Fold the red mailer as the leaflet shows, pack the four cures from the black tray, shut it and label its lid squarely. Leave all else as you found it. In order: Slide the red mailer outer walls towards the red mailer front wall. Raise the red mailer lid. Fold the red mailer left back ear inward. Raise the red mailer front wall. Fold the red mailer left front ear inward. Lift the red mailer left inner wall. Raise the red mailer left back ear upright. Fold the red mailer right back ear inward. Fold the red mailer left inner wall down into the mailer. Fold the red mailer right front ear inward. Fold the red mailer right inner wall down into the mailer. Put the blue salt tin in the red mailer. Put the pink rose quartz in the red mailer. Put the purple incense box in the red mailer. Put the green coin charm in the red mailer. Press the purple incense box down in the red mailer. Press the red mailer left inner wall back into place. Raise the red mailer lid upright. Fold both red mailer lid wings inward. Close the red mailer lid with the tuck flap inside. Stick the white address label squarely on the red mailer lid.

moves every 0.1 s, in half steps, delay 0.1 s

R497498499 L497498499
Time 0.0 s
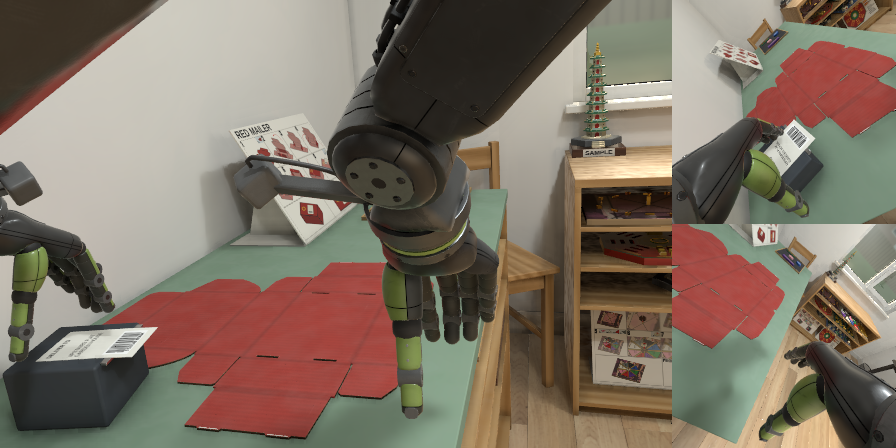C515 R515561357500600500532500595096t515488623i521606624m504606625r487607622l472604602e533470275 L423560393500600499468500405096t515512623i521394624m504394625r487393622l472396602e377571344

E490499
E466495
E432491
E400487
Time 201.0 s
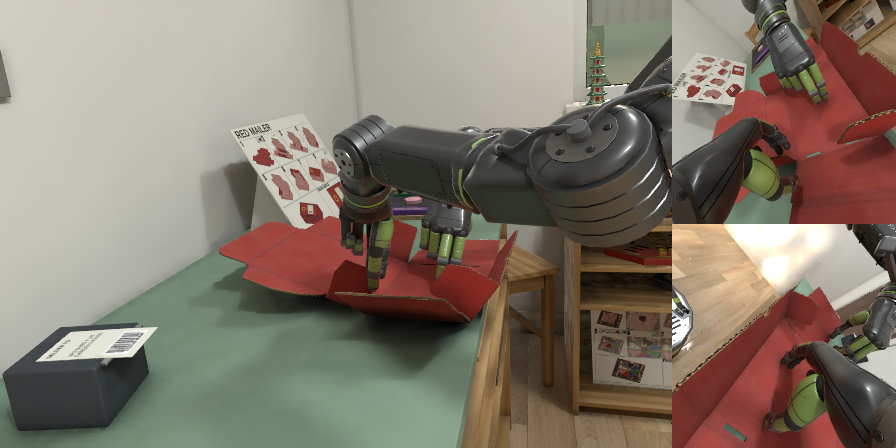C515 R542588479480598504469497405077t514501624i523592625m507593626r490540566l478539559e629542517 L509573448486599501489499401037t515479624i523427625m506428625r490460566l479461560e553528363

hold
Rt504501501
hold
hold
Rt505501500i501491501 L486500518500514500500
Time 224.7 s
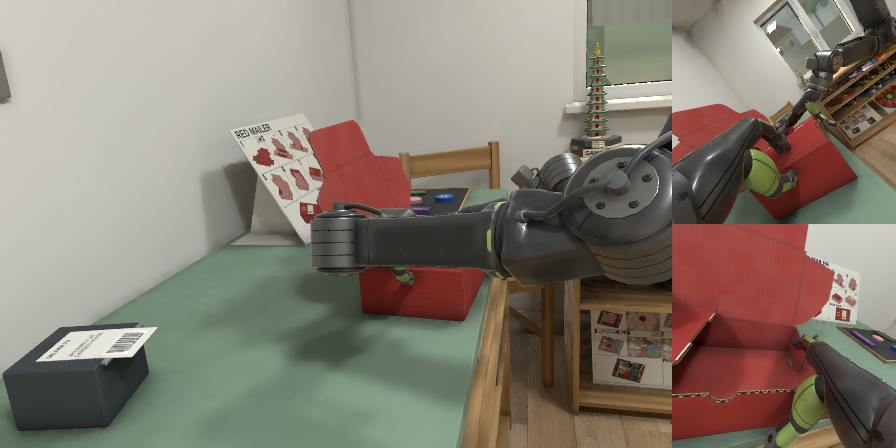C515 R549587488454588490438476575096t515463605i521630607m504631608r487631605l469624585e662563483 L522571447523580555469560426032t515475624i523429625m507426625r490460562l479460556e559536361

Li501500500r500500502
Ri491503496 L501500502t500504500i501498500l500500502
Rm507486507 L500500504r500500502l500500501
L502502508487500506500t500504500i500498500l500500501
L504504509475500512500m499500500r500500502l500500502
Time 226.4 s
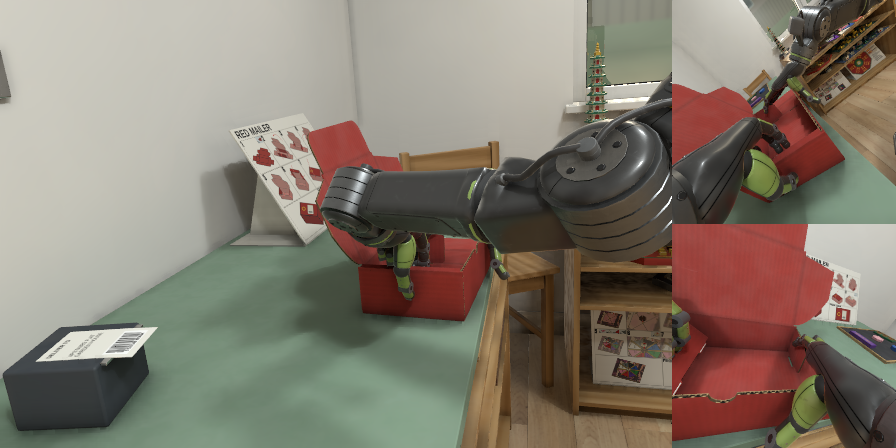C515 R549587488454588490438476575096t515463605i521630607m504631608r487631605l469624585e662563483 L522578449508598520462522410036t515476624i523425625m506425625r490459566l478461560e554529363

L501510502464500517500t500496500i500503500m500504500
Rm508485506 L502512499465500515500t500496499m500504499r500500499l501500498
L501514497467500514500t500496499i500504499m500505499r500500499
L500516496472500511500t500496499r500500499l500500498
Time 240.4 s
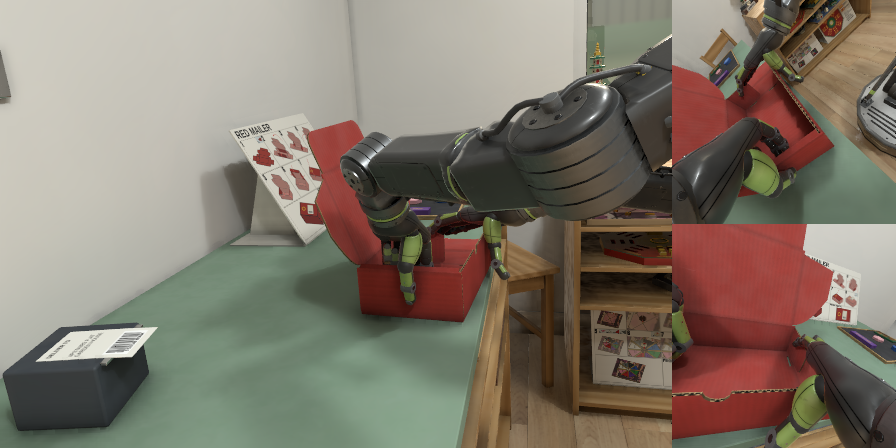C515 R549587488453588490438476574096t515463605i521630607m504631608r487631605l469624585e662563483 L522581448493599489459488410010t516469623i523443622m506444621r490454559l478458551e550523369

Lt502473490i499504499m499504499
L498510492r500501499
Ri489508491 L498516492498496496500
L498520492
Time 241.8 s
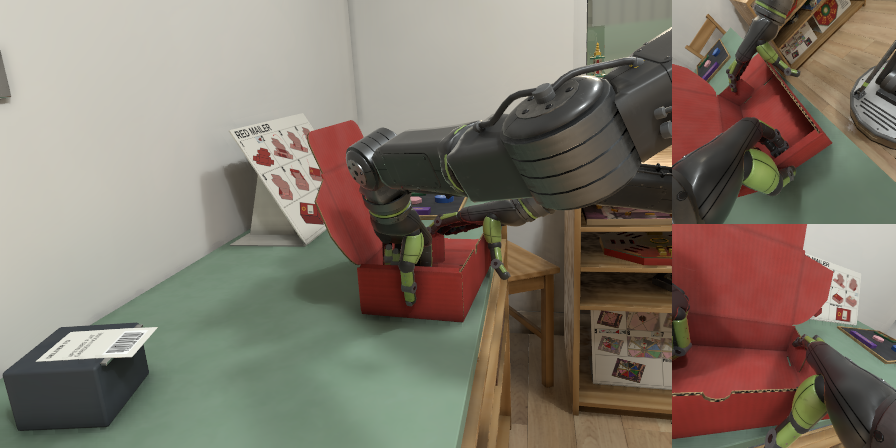C515 R549587488454588489437476574096t515463605i521630607m504631608r487631605l469624585e662563483 L522582448491598484459481411007t516467623i522445622m505446621r490455557l478458551e550522372

L498522492488496503500
L499520494486496504500r500501499
L499518494492496502500
Lt502476490r500501499
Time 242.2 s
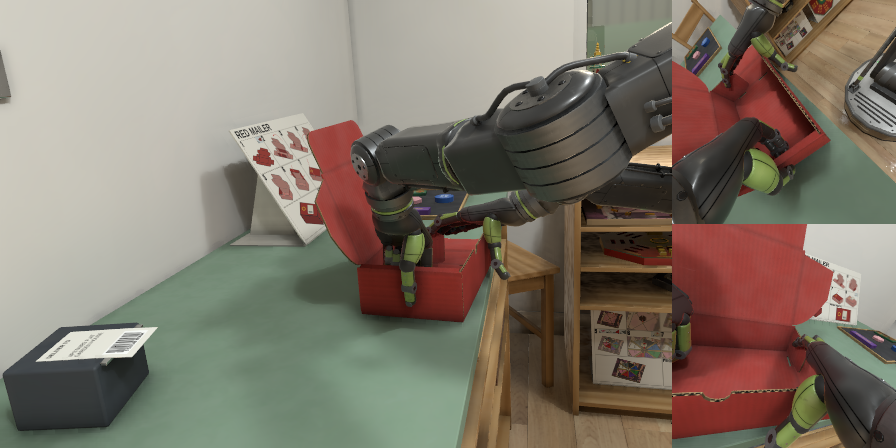C515 R549587488454588490438476574096t515463605i521630607m504630608r487631605l469624585e662563483 L522583447487596475461472412005t516465623i522445622m506445621r490456556l478458551e549520374

L499516494499498498500
Rt499500500
L499516494
Lm500504498
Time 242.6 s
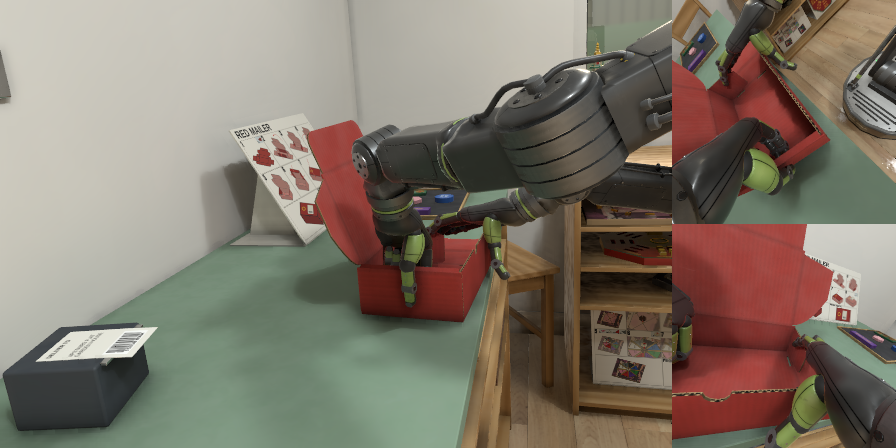C515 R549587488454588490438476574096t514463605i521630607m504630608r487631605l469624585e662563483 L522583447487596474461471412005t516465623i522445622m506445621r490456556l478458551e549520374

Lt502480492r500501500
Rt501500500 Lt501491498i500501500m500501500
Lt500501500i500499500m500499500r500500501
Lt500503500i500497501m500497501
Lt500504499i500495500m500495500
Lt500508500i501490501m500490502r500502503l500501503
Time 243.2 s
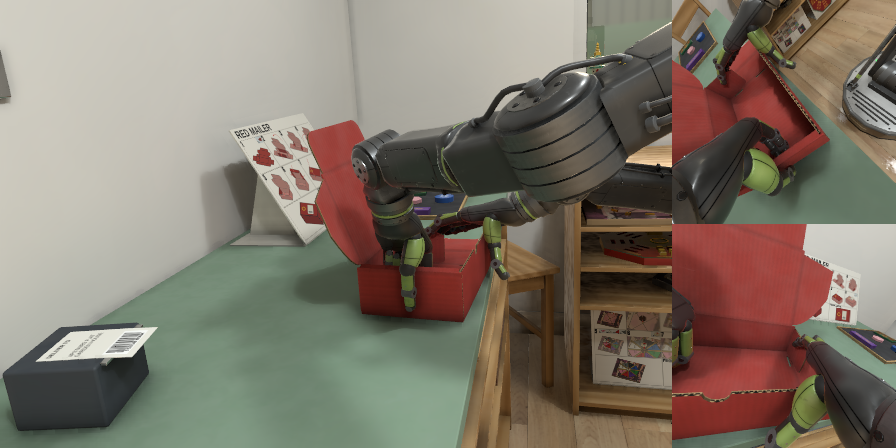C515 R549587488453588490438476574096t515463605i521629607m504630608r487631605l469624585e663563483 L522585447488596474461472412012t516468623i522442622m506442621r490456556l478458551e550521375

Lt499507501i501487502m500490503r500501505
Rm510475509 Li501488503r500504508l501502506
Lt499502501i501495502m501497502r500502507l501501503
Li501502501m501498501r500504509l500500503
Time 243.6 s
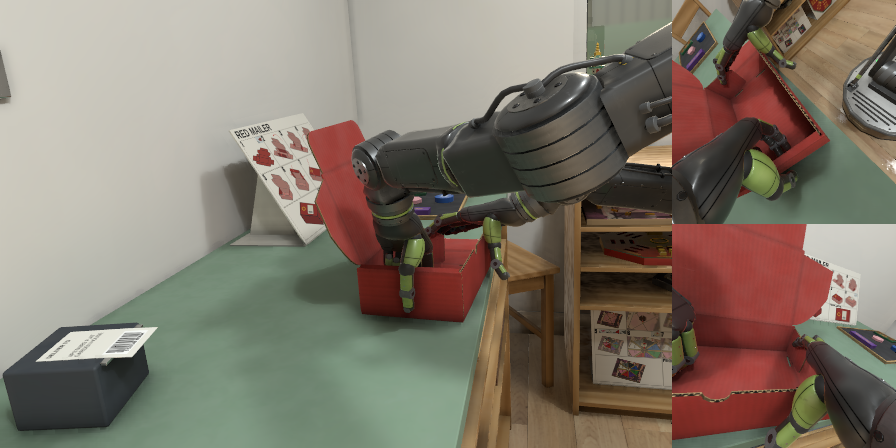C515 R549587488453588490438476574096t515463605i521629607m504630608r487631605l469624585e663563483 L522585447488596474461472412030t515475624i523428625m506432624r490458563l478460556e550521374

Lr500502508l500500502
L499496494502498499500r500502506
L502486495505498497500
Ri489509490 L502478495507498497500r500501503l501500501
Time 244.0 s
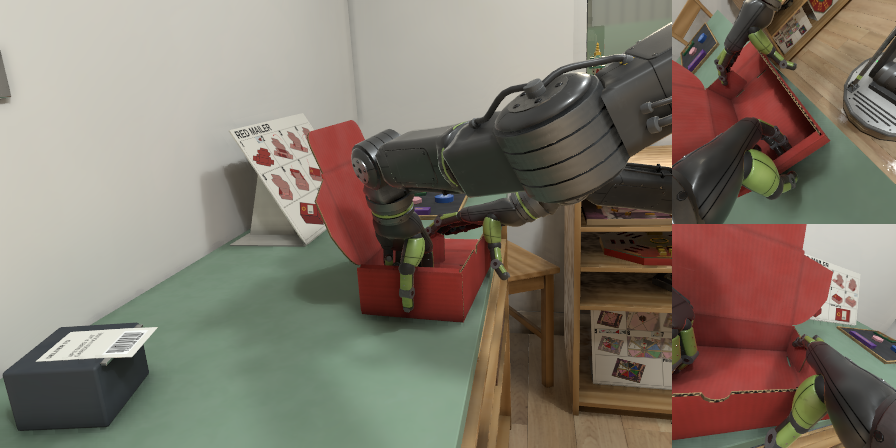C515 R549587488453588490438476574096t515463605i521629607m504630608r487631605l469624585e663563483 L523583447489597477461475411030t515476624i524431626m507431625r490460571l478460558e550521373

Rm509475508 L502476495507500497500
L503482496505500497500r500501500l500501501
Lr500501498
Ri488510490 Lr500501497
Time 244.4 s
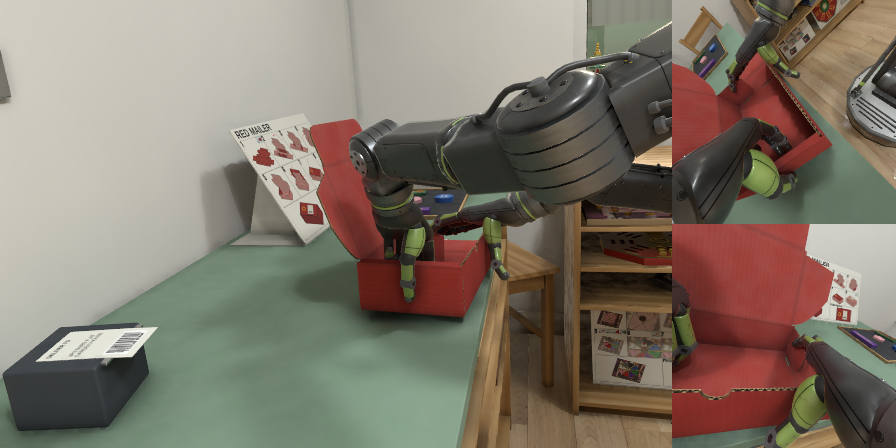C515 R549587488453588489438476574096t515463605i522629607m505630608r487631605l469624585e663563483 L523580447491598480461478411030t515476624i524431626m507431625r490461572l478461560e549521371

Rt499500500 Li499500499r500501497
Rm508476508 Lt500498500i499505499m500503500r500499495
L499504498t500496500i500505500m500504500r500499495
L497510499i500499500m500504500
Ri487510489 L497510499t500496500m500504500
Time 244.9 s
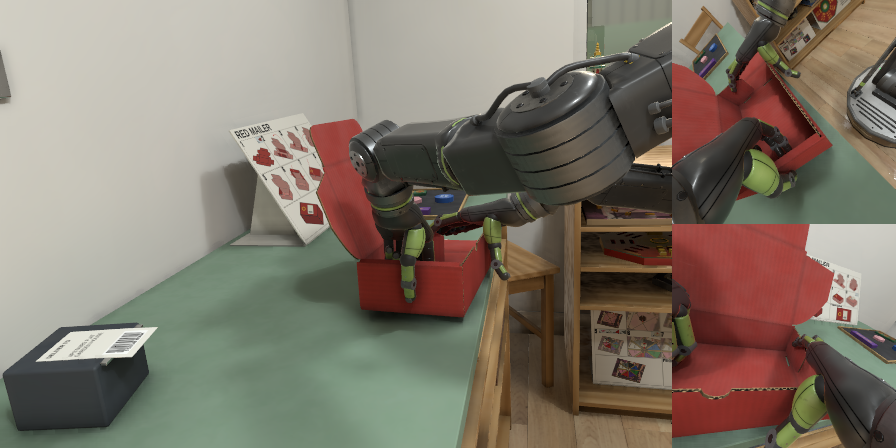C515 R549587488453588489437476574096t514463605i522629607m505630608r487631605l469624585e663563483 L523581447491598480461478411024t515473624i524434625m507434625r490460567l478461560e549521371

Rm508476507 Lt500499500i500502500m500501500
L500502500498500501500t501488497i499509499m499505498r500500498l501499499
L500504500t502477492i498514497m499510496r500500497l501499497
Rm508477508 L500502500498500501500t503472488i498514495m499513494r500500497
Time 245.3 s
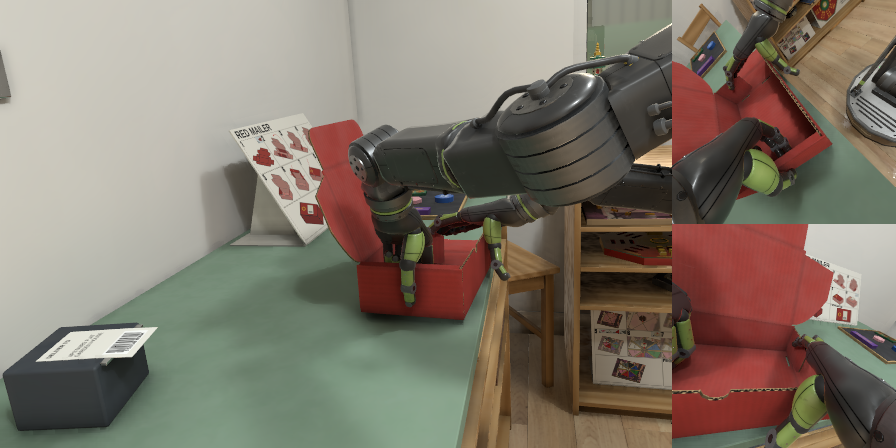C515 R549587488453588489437476574096t514463605i522629607m505630608r487631605l469624585e663563483 L522582447490597479461477411014t515469623i523440624m506440623r490459565l479460558e549521372

Ri487511489 Lt503474489i499509496m500508496r500500497l501500497
Lt503475490i500507498m500505498r500500497
Rt501500499m507477507 Lm500504499r500500497l500500498
Ri486510488 L503498505500498500500r500500497l500500498
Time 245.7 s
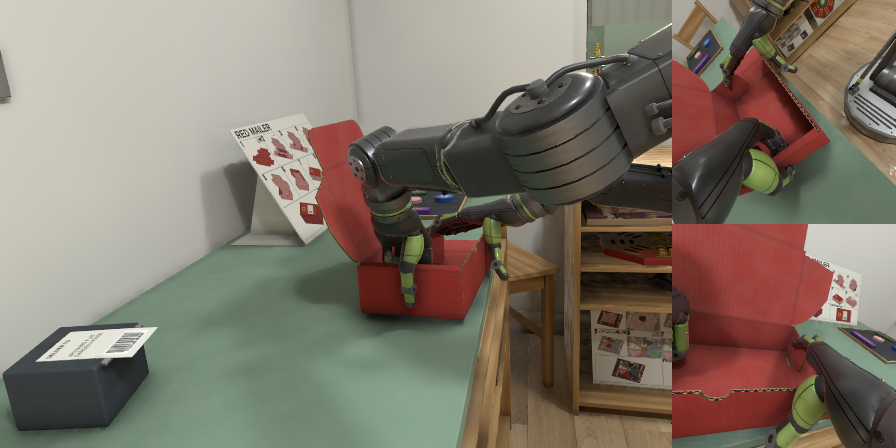C515 R549587488453588489437476574096t515463605i522630608m505630608r487631605l469624585e663563483 L522583446490597478461475411005t516466623i523446623m506446621r490458564l479460555e549521372

L503500505498498501500r500500497l500500498
L502502504496498502500r500500497l500499498
Rt501499499 L502502504495500503500l500499498
L504502503r500500497l500499498
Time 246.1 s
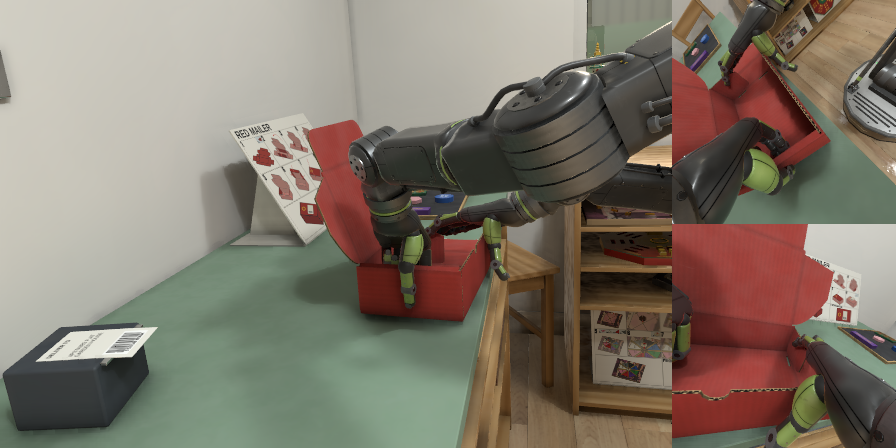C515 R549588488453588490437476574096t515463605i521630607m504630608r487631605l469624585e663563483 L522583447489596474461472412005t516465623i523445623m506445621r490457561l479460553e549520374

hold
Lr500499497l500499499
hold
hold
L504508503
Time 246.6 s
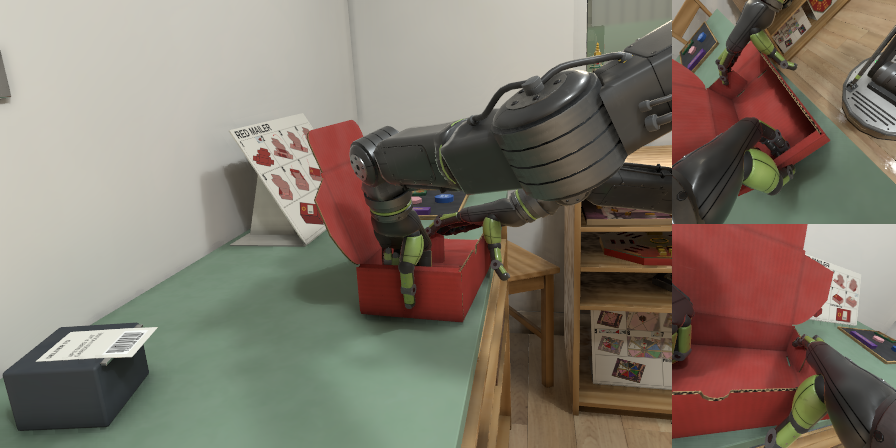C515 R549588488453588490437476574096t515463605i521630607m504630608r487631605l469624585e663563483 L522583447488596474461471412005t516465623i523445623m506445621r490456558l478458551e549520374

R504504500 L504514503
R508486498 Lr500501498
R514462496e503498512 L504510500
R515430495i487511488e500496513
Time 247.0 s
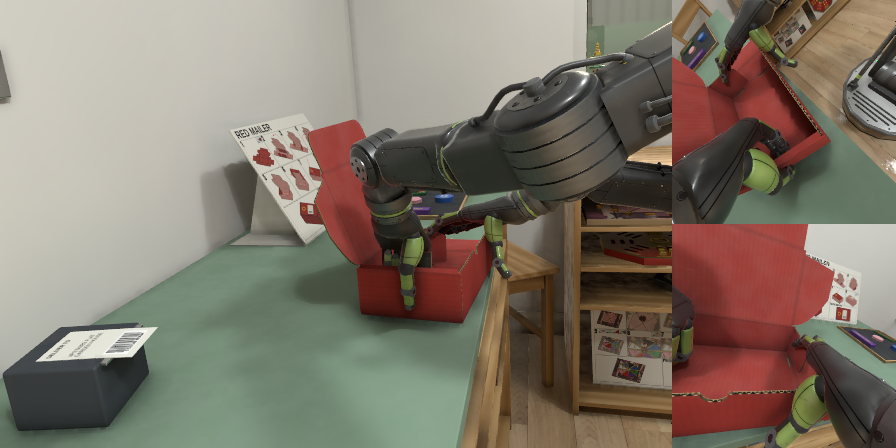C515 R551585487455588489438477575096t515463605i520629608m502630608r487631605l469624585e663563484 L522584447488596474461472412005t516466623i523446623m506445621r490457557l478458551e549521374

R517410490499498503500t500499500m510478507e493498512 L504510498
R516410473507488501500t500500501i489513486e487498515
R514416456515478499500t500501501e480498518 Lm499510496
R511428444521472499500i492511489m511487504r501500499 L504510494493498503500t503478492i498508497m499512496
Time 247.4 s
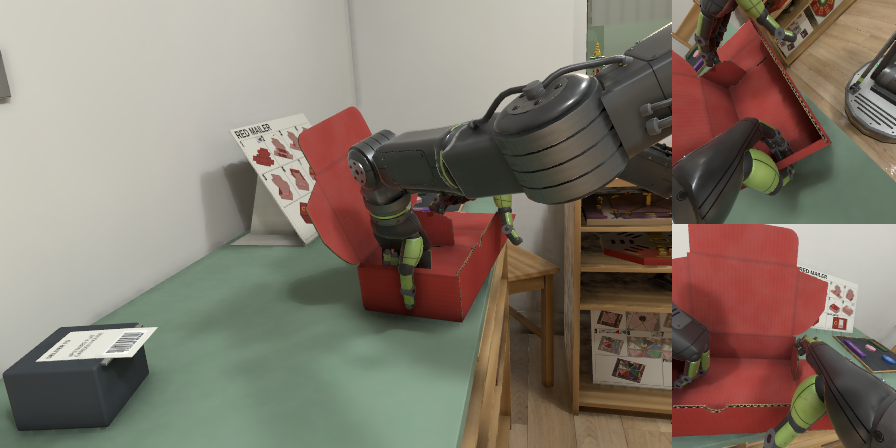C515 R554567482456589489432475569096t515463606i515639598m507612614r487631605l469624585e660562486 L522584447489596476461474412006t516465622i523445623m506443622r490456556l478458551e550521374

R510448438522472496500i503494506m500510498 Lt503477491m499508497
R509464429522472496500i506490509m498514496
R507474426521474497500i504490508m497513495 Lt503476490
R504486452513484498500i503495504m497510495
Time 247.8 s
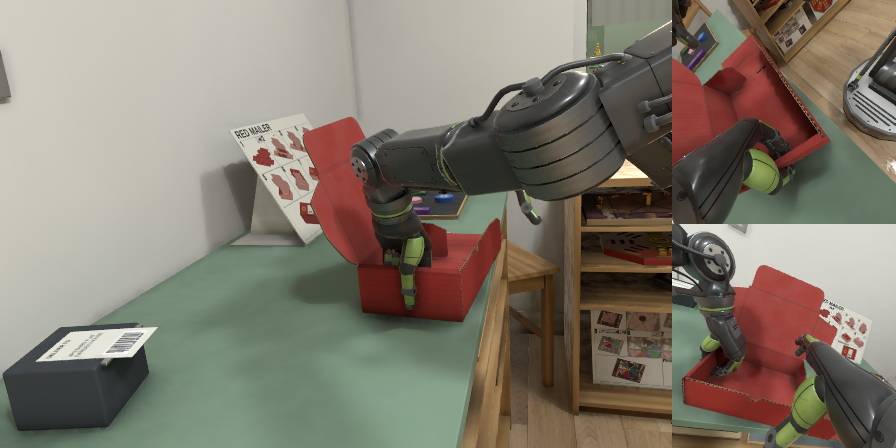C515 R556559468460592496419467549096t515464606i520631605m506624611r487631604l469624585e655562486 L522584448488596474461472412005t516465623i523445623m505444622r490456556l478458551e550521375

R502496481m498507497
Ri500500501
R500498500500500500500
hold
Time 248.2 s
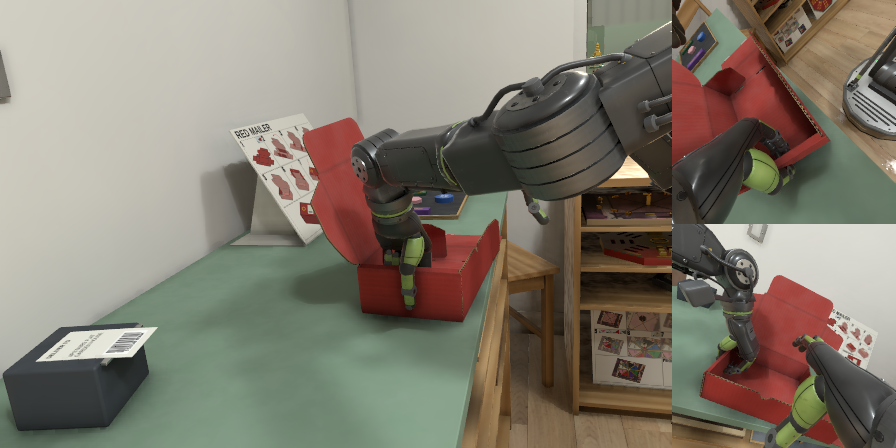C515 R556558466460592496418466546096t515464606i521630607m504630608r487631604l469624585e654563485 L522584448488596474462471412005t516465623i522445623m505444622r490456556l478458551e550521375

hold
Rt500502503i501497504m500499501r500498501
Rt502508508i502493508m501493506r499481508l500495506
Rt500516513i502479515m502489510r500435504l503463521
Rt500518513i502480513m502481514r502419477l507427507
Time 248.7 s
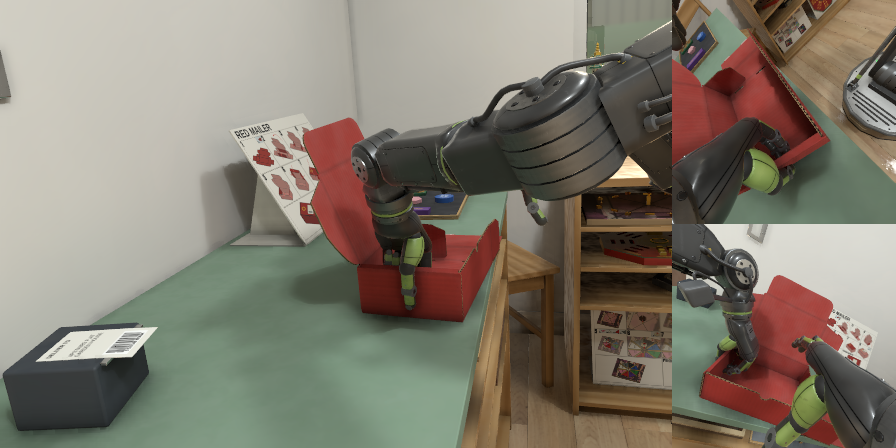C515 R556558466460592497418466546096t516469612i522625613m504626612r487617610l470620589e654563485 L522584448488596474462471412005t516465623i523445623m505444622r490456556l478458551e550521375

Rt499516509i501488507m502487510r503438453l508425471 Lt503477490m500508495
Rt500509504i501493503m501488506l506457457
Rr501495482l502489472
L502508495
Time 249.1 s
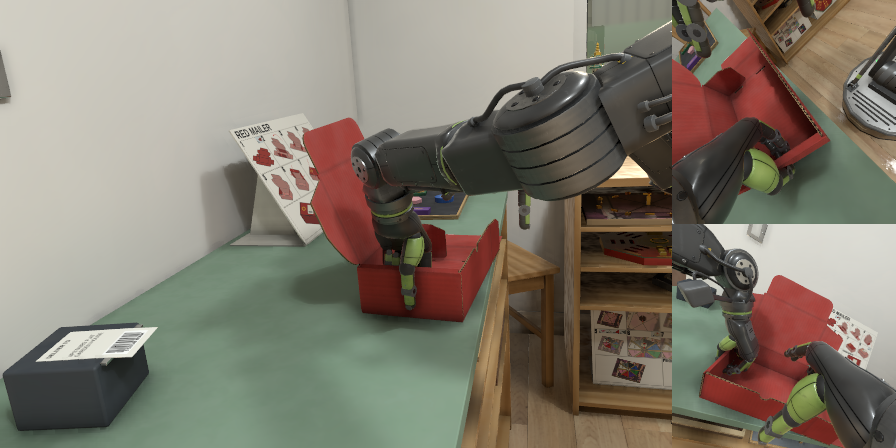C515 R556558466460592497418466546096t515487623i524607624m506609625r490540569l478538567e654563485 L522584447488596474462471412005t516465622i523445623m506444622r490456556l478458551e550521375

R501500493502498499500t500501500r500500498l501500498
R500508458504494500500r500500499l501500498e487498502
R498516421510490502500e475498499
R497524404512490503500l500500498e463498497
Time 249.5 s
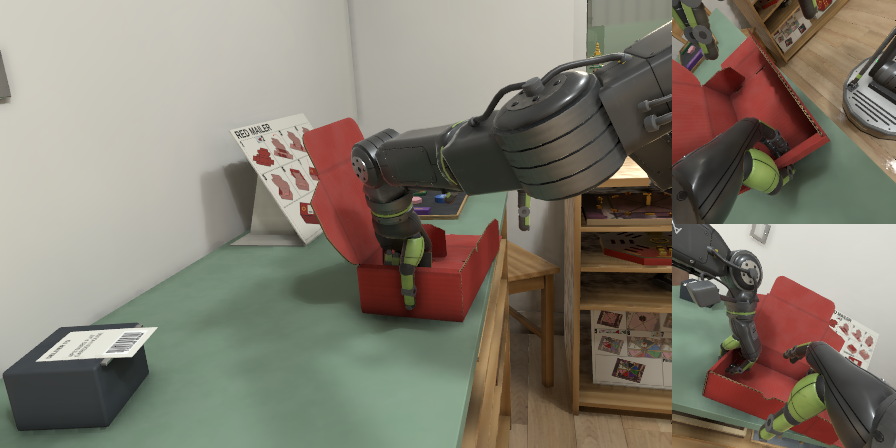C515 R555560460460592498417465543096t515488623i524606624m506607625r490540566l479538562e651562485 L522584447488596474462471412005t516465622i523445623m506444622r490456556l478458551e550521375

R492528404512490501500e463500482
R478540417512488501500e468502471
R468546433510488502500l500501499e475502470
R477532460505492502500e485500483
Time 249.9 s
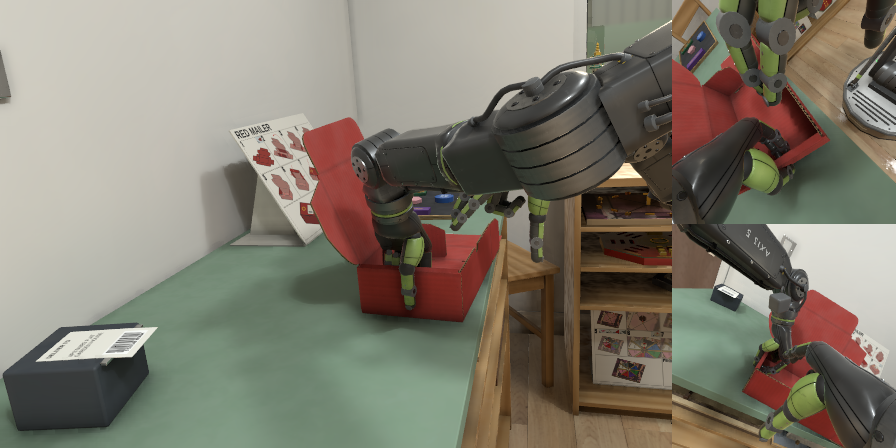C515 R552567442459591503414461533096t515488623i524606624m506607625r490540566l479538561e644563480 L522584447488596474462471412005t516465622i523445623m506444622r490456556l478458551e550521375

hold
hold
hold
hold
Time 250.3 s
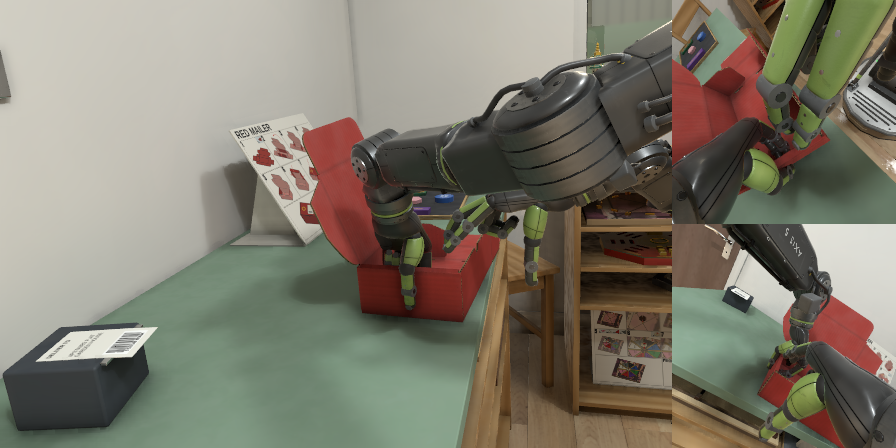C515 R550570438459591503414460530096t515488623i524606624m506607625r490540566l478539560e644562479 L522584447488596474462471412005t516465622i523445623m506444622r490456556l478458551e550521375

hold
hold
hold
hold
hold
hold
hold
hold
hold
hold
Lt502478491m500509495
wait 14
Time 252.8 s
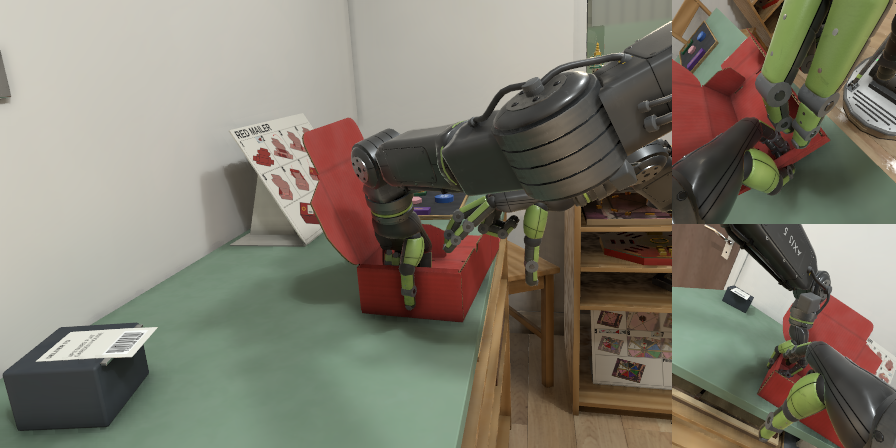C515 R550570438459591503414460530096t515488623i524606624m506607625r490540566l478539560e644563479 L522584447488596474462471412005t516465622i522445623m506444622r490456556l478458551e550521375

hold
hold
hold
hold
hold
hold
Lt503478491i499506498m499510494
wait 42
Lm499511494
hold
hold
hold
hold
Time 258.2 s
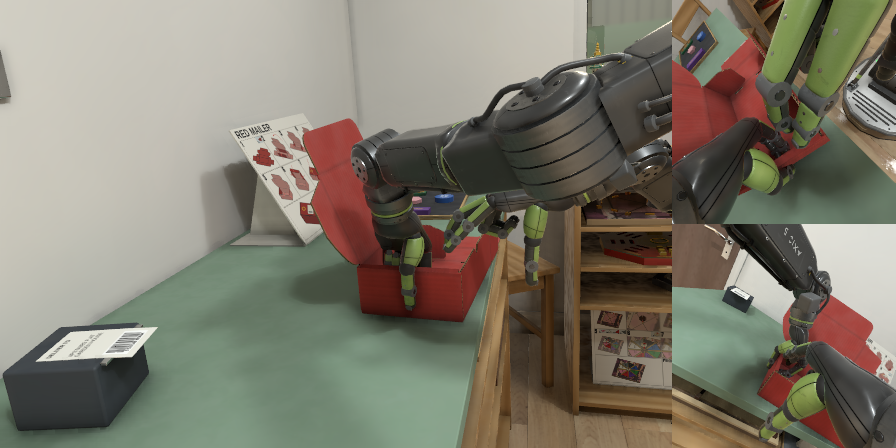C515 R550570438459591503414460530096t515488623i524606624m506607625r490540566l478539560e644563479 L522584447488596474461471412005t516465623i522445623m505444622r490456556l478458551e550521375

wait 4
R500512500
R497526499
R498530501
R500528500
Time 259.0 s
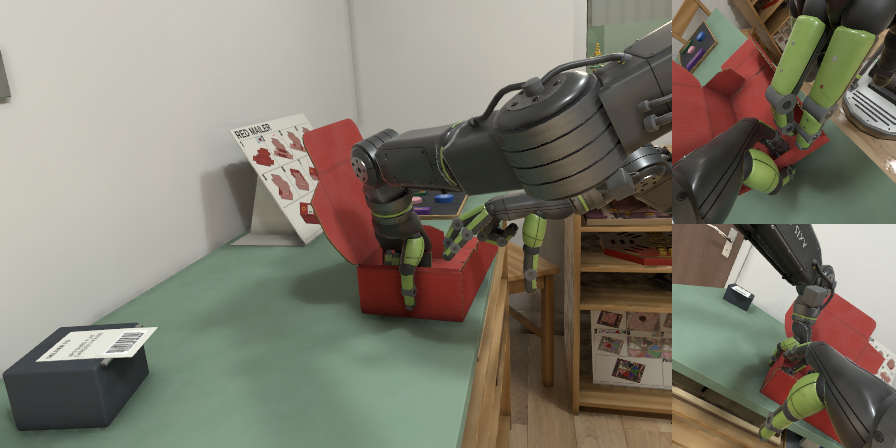C515 R549575439459591503414460530096t515488623i524606624m506607625r490540566l478539560e645563480 L522584447488596474461471412005t516465623i522445623m505444622r490456556l478458551e550521375

R502526499500500500500
R502524499
R502518499 Lt502479492m500511493
Ri498496501
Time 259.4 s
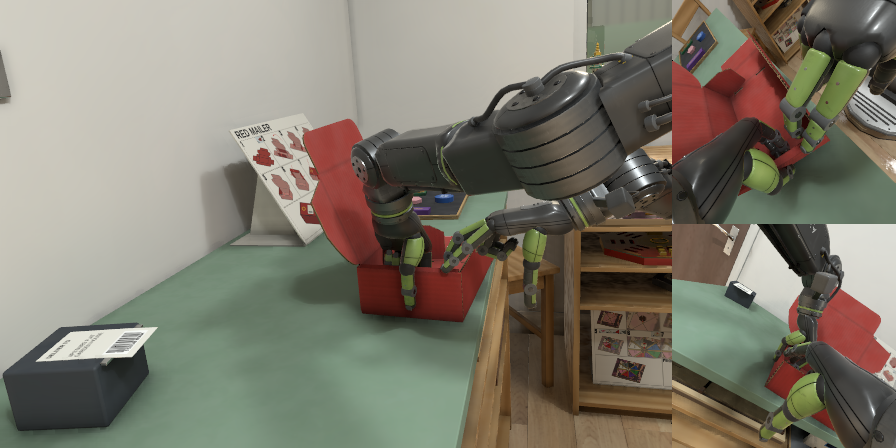C515 R549579438458590503414459530096t515488623i525610622m506607625r490540566l478539560e646563480 L522584447488596474462471412005t516465623i522445623m506444622r490456556l478458551e550521375

Ri498494502
Ri498493503
Ri498492503 Lt502475490i499508497m499513493
Ri498490503
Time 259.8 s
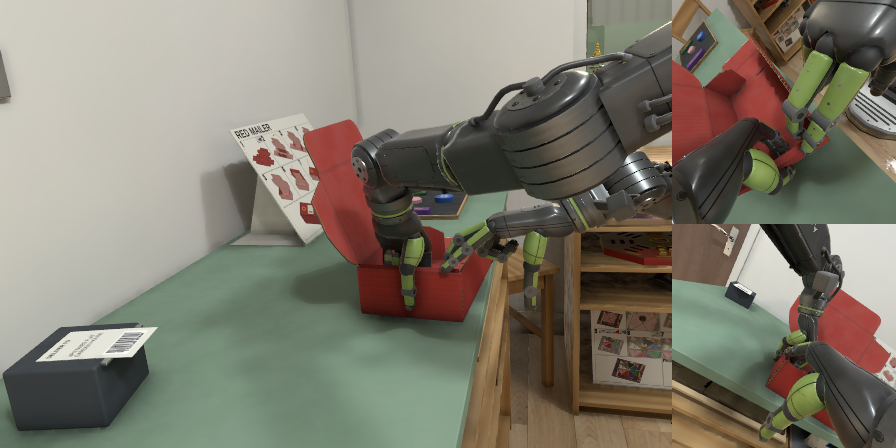C515 R549579438457590503414458530096t515488623i525611622m506607625r490540566l478539560e647563480 L522584448488596474462471412005t516465623i522446623m507445621r490456556l478458551e550521375

R502504504i497490503
R502494504i498489503 Li499507498m496511495
R504484503499500494500
R505482506490496487500i498489503e489496514
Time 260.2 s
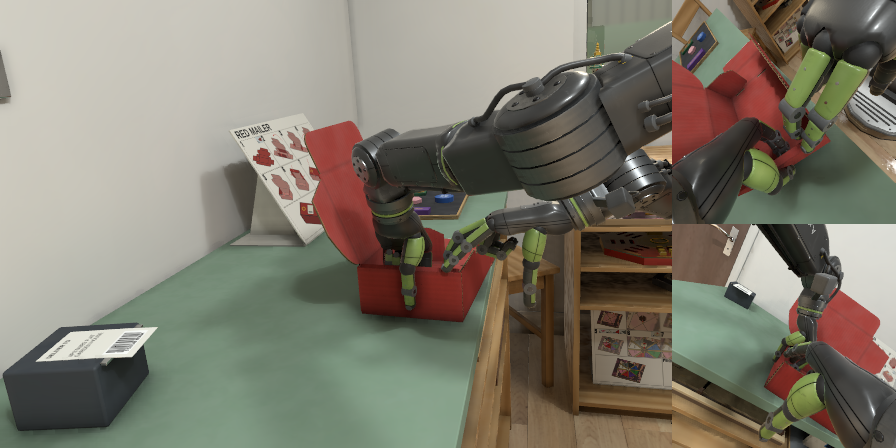C515 R549577439458591503414459530096t515488623i524605624m506607625r490540566l478539560e646563480 L522584448488596474462472412005t516466623i523446623m506446621r490456556l478458551e550521375

R510486511481492483500i498490503 Lt503474490m499512494
R507500510485494487500i498491502
R506516504i497492502
R505528502
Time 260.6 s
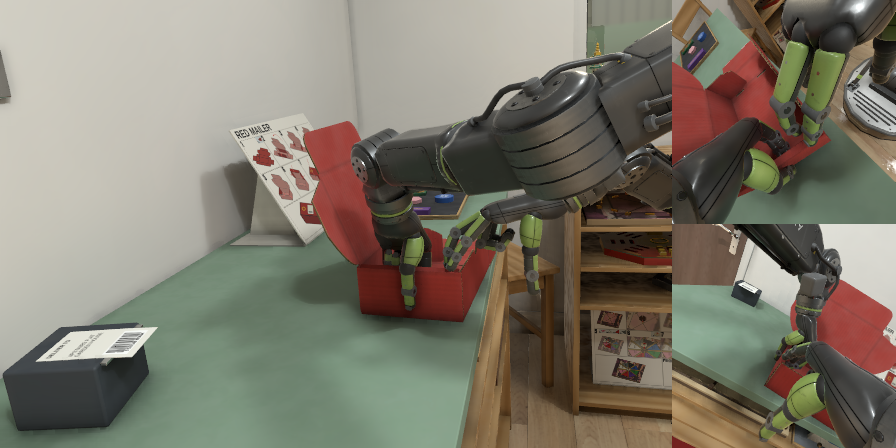C515 R550576439464593492410468529096t515488623i525603625m506607625r490540566l478539560e645562483 L522584448488596474462472412005t517466623i523446623m509445622r490457556l478458551e550521375

R505534502i496490502
R506540504
R504544505i495486503
R503540505i494483504
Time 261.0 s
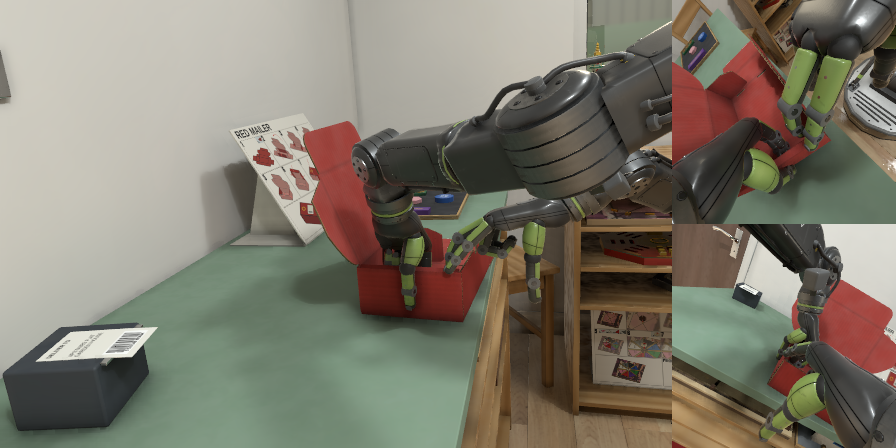C515 R550579438462592492410466528096t516488623i528608623m506607625r490540566l478539560e647562483 L522584448488596475462472412005t517466623i523446623m509445622r490457556l478458551e550521375

hold
R505516506i493486503
Ri492486503
hold
Ri491486503m502500500
Ri491487503m503500500
Ri491487503
Ri491488502
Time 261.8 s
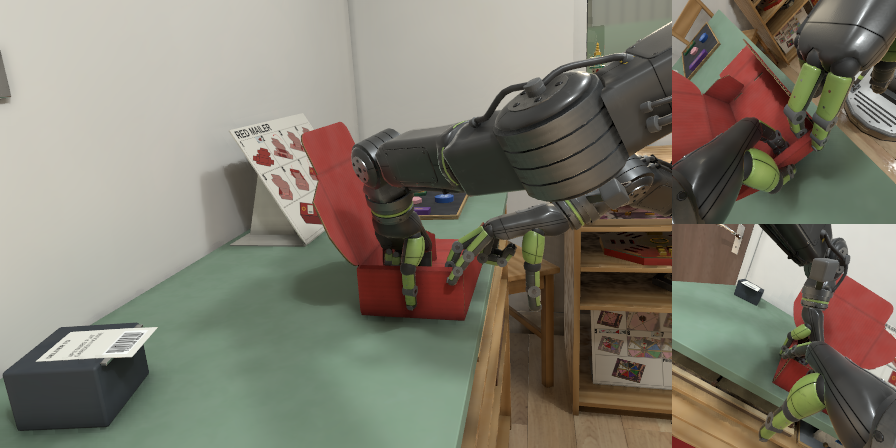C515 R550580438463593493410467528096t516488623i526604625m504606625r490540566l478539560e647562483 L522584448488596475462473412005t517465623i523445624m509445622r490457556l478458551e550521375

Ri490487502m504500500
hold
Ri490486503m505500501
hold
Ri489486503m506500501
R504518509i489488502
Rm507500500
Ri488487502
Lt503474489m496513492
Rm508501499
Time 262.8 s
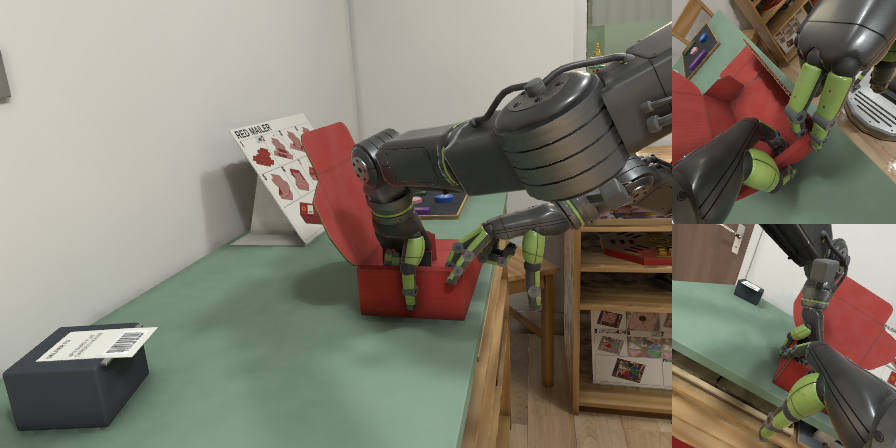C515 R550580438463593493410466528096t516488623i525603625m504606626r490540566l478539560e647562483 L522584448488596475462472412005t517465623i523445624m507445622r490457556l478458551e550521375

Ri488487502
Ri487487502m509501500 Li498509496m502511494
hold
hold
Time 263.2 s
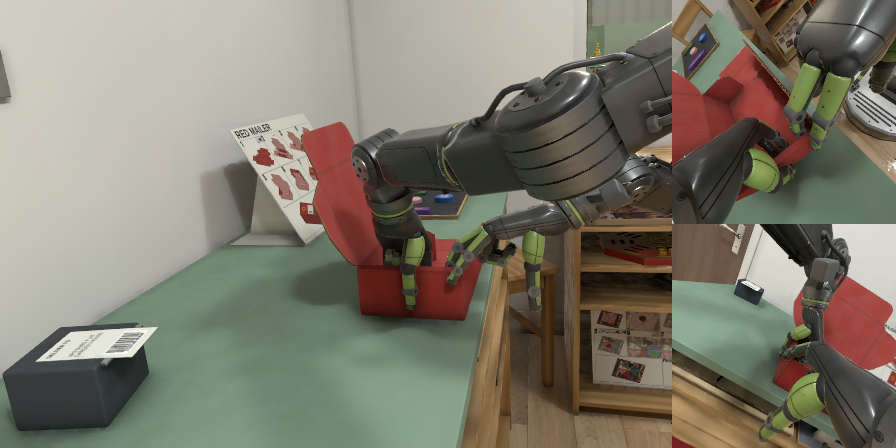C515 R550580438463593493410467528096t516488623i525604625m504606625r490540566l478539560e647562483 L522584448488596475462472412004t517465623i522445624m504446621r490457556l478458551e550521375

Rm510501500
Ri486487502 Lt501475490
hold
Rm511501499
Ri486487502
Rm512500499
Ri485486502
hold
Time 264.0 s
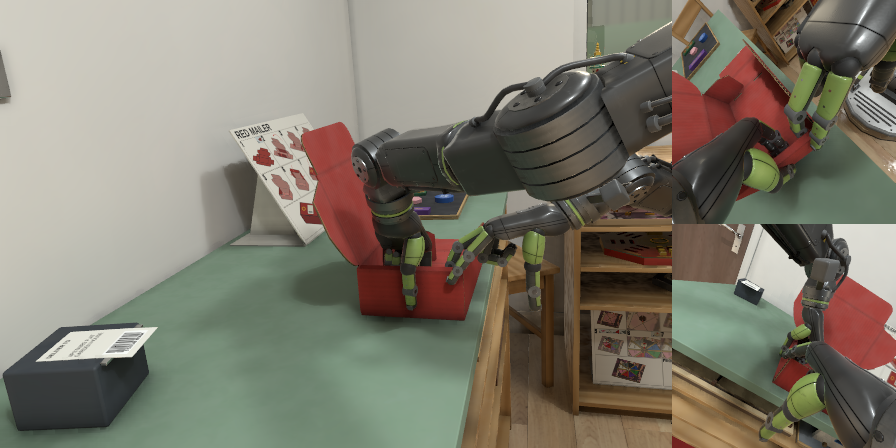C515 R550581438463593494410467528096t516488623i525605624m505606625r490540566l478539560e647562483 L522584448488596475462472412004t517465623i522445624m505446621r490457556l478458551e550521375

R504512509m513500500
R504494509
R503478507499502494500 Lt500475489m500510494
R504474503503502496500i487489501m514500499
R504474500507504501500m514501498
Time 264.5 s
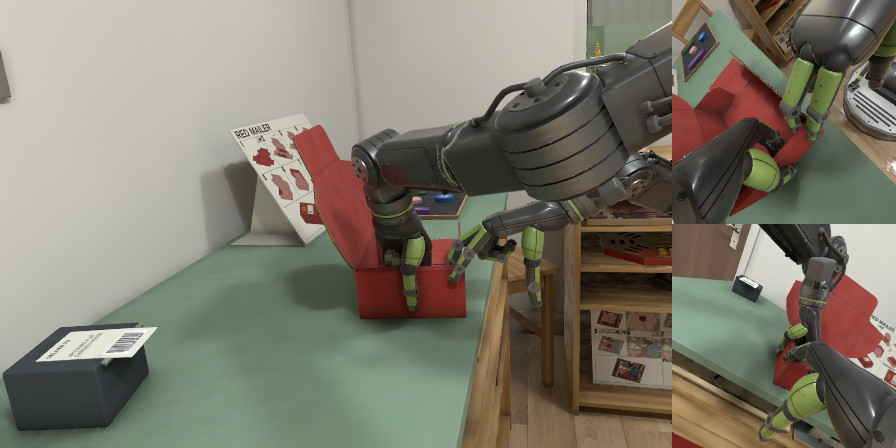C515 R551579440467594495409470529096t516488623i522599626m504605626r490540566l478539560e646562482 L522584447489596475462472412004t519465623i522444624m504448620r490457556l478458551e550521374

R505474497512504506500i488493500m515502497e489500492
R506474495512504507500i489493500 Lt497475489i499511496m501508496
R505478497508502507500i489494500
Ri489495500m515501498 Lt500473488i499510496m501505499
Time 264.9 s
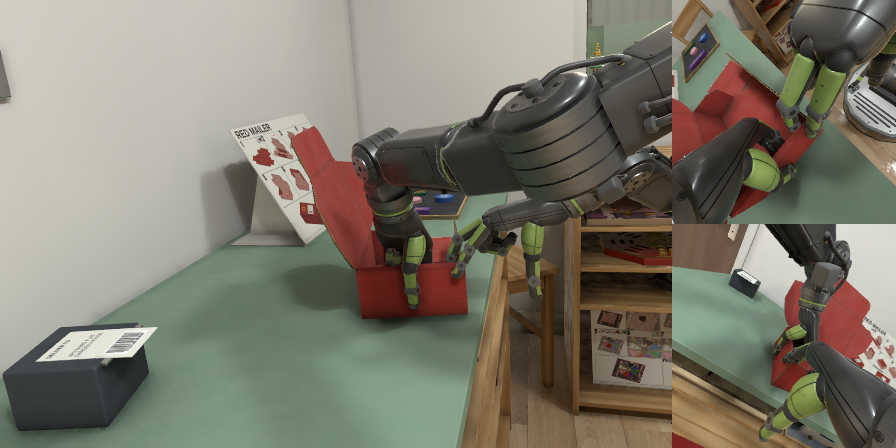C515 R551577440469595503410469530096t516488623i522597627m505606626r490540566l478539560e644562480 L523584448489596475462473412004t520465623i523444624m505448621r490457556l478458551e549521374

hold
R503482496i490497499
Ri490498499m515501497
Ri490499499
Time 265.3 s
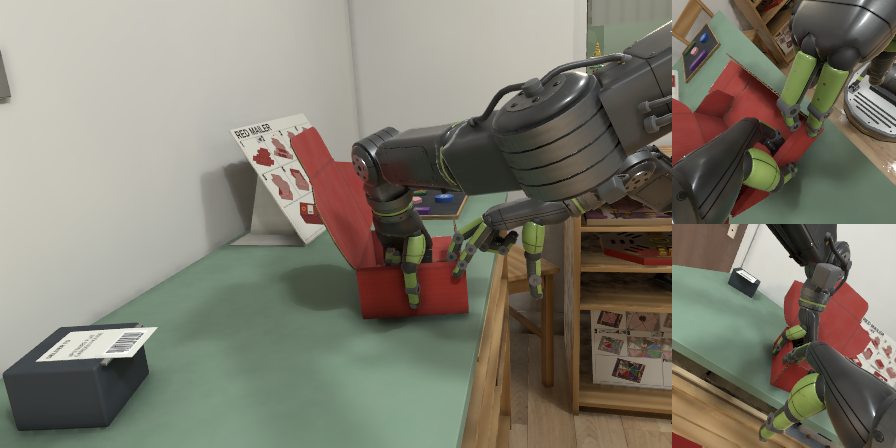C515 R551577440469595503410469530096t516488623i522597626m506607625r490540566l478539560e644562480 L522583448489596475462473412004t521464623i524444624m506447621r490457556l478458551e549521374

Ri490497500m515501497
Ri490497500m515500498
Rt501499500i490499499
Ri490500499
Rt499500500i490501498
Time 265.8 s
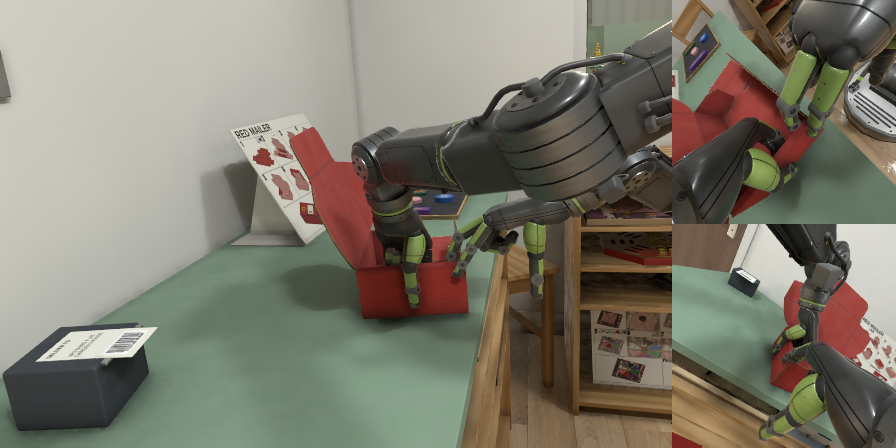C515 R551577440469595503410470530096t516488623i522597627m506607625r490540566l478539560e644562480 L522583448489596475462473412004t521464623i524444624m506447621r490457556l478458551e549521374

Rt499500500
Ri490500499m515499498
Ri490501499
Ri490500499
R500486496m514498499
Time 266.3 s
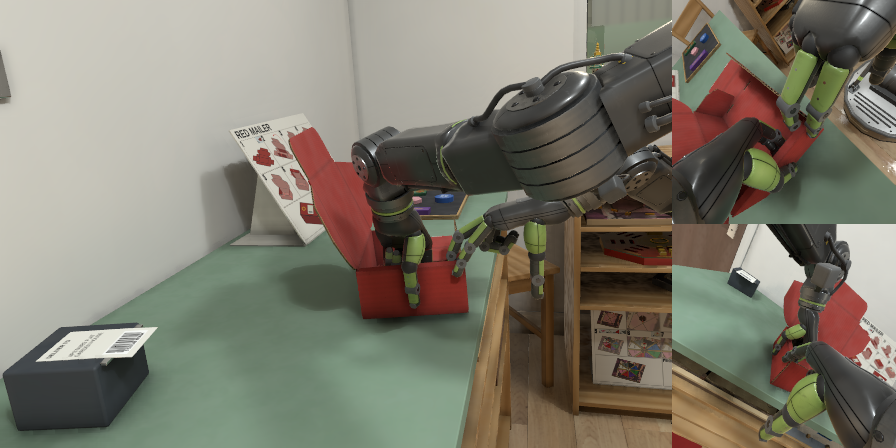C515 R552577440469595503410469530096t515488623i523598626m507608625r490540566l478539560e644562480 L522583448489596475462473412004t521464623i524444624m506447621r490457556l478458551e549521374

R500494496i490500499
R501502493
R499508494i490500499
R499508494
